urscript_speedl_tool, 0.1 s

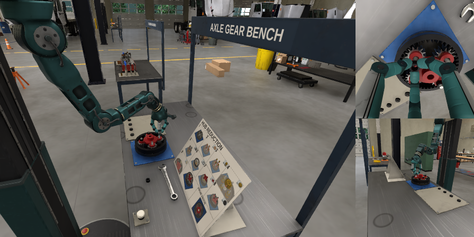R -95 594 907, 0 100 0, -81 0 -59, 13, tips 0 -14 152, 12 7 152, -14 8 151. Base. Camera 708, 1 49 87, 100 -2 0

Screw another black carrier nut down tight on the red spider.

speedl(in_tool([-0.002, 0.002, 0.009, 0.00, 0.00, -0.07]), a=5)
rq_move(255)
set_thumb([0.000, 0.000, 0.000])
set_index([0.000, 0.000, 0.000])
set_middle([0.000, 0.000, 0.000])
set_base([0.000, 0.000, 0.00])
